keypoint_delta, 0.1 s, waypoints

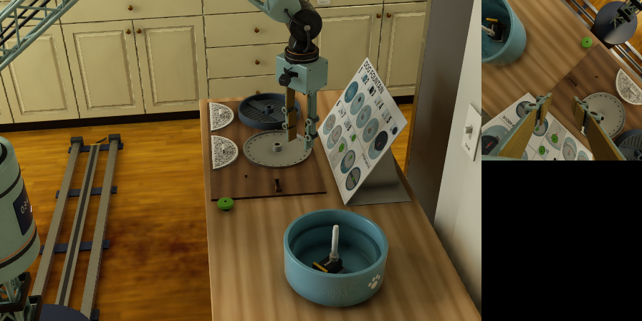R 137 898 1472, 0 100 -1, -66 1 75, 54. Base. Camera 1079, -2 55 83, 100 3 0

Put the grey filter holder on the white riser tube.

R484515595501501504501500504 B500501500
